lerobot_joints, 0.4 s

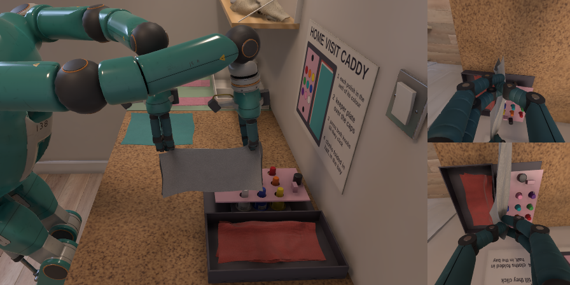R joints 104 43 -60 42 79 -92 -69, 697 -242 1005, 18 0 -98, 0 100 0, 0, tips 0 4 141, 12 13 145, -12 16 145. L joints 125 -3 -75 35 -82 85 155, 502 -232 999, 10 -11 -99, 1 99 -11, 0, tips 0 2 140, 12 2 141, -12 7 143. Torso joints 443. Base. Camera 560 -888 1411, 6 85 -52, 100 -6 3
{"right_j1.pos": 104.3, "right_j2.pos": 42.9, "right_j3.pos": -60.1, "right_j4.pos": 42.1, "right_j5.pos": 78.6, "right_j6.pos": -92.1, "right_j7.pos": -69.1, "right_grip.pos": 0, "right_thumb_x.pos": 0.0, "right_thumb_y.pos": 4.0, "right_thumb_z.pos": 140.9, "right_index_x.pos": 11.5, "right_index_y.pos": 12.8, "right_index_z.pos": 145.1, "right_middle_x.pos": -11.5, "right_middle_y.pos": 16.3, "right_middle_z.pos": 144.5, "left_j1.pos": 124.5, "left_j2.pos": -3.0, "left_j3.pos": -75.1, "left_j4.pos": 35.1, "left_j5.pos": -82.4, "left_j6.pos": 85.1, "left_j7.pos": 154.6, "left_grip.pos": 0, "left_thumb_x.pos": 0.0, "left_thumb_y.pos": 1.6, "left_thumb_z.pos": 139.9, "left_index_x.pos": 11.5, "left_index_y.pos": 1.6, "left_index_z.pos": 141.4, "left_middle_x.pos": -11.5, "left_middle_y.pos": 7.5, "left_middle_z.pos": 142.6, "t1.pos": 443.1, "forward.pos": 0.0, "left.pos": 0.0, "turn_left.pos": 0.0}

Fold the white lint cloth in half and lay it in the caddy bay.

{"right_j1.pos": 104.3, "right_j2.pos": 43.0, "right_j3.pos": -60.1, "right_j4.pos": 42.4, "right_j5.pos": 78.6, "right_j6.pos": -92.1, "right_j7.pos": -68.8, "right_grip.pos": 0, "right_thumb_x.pos": 0.0, "right_thumb_y.pos": 23.8, "right_thumb_z.pos": 126.7, "right_index_x.pos": 11.5, "right_index_y.pos": -7.9, "right_index_z.pos": 135.6, "right_middle_x.pos": -11.5, "right_middle_y.pos": -0.6, "right_middle_z.pos": 138.2, "left_j1.pos": 124.5, "left_j2.pos": -2.7, "left_j3.pos": -75.1, "left_j4.pos": 35.8, "left_j5.pos": -82.4, "left_j6.pos": 85.0, "left_j7.pos": 154.9, "left_grip.pos": 0, "left_thumb_x.pos": 0.0, "left_thumb_y.pos": -13.4, "left_thumb_z.pos": 130.2, "left_index_x.pos": 11.5, "left_index_y.pos": 12.1, "left_index_z.pos": 135.3, "left_middle_x.pos": -11.5, "left_middle_y.pos": 22.5, "left_middle_z.pos": 133.0, "t1.pos": 443.2, "forward.pos": 53.9, "left.pos": -65.3, "turn_left.pos": -0.1}
